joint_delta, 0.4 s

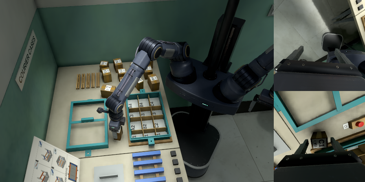R joints -7 57 -26 69 2 54 60, 594 -274 65, 0 0 -100, -93 -36 0, 77. L joints -17 -15 -21 113 -26 80 1, 288 333 311, 0 0 -100, 0 -100 0, 110. Torso joints 578. Base. Camera 1108 196 1135, -56 -37 -74, -55 84 0

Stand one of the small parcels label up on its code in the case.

R500501500498500502500473 B500500500
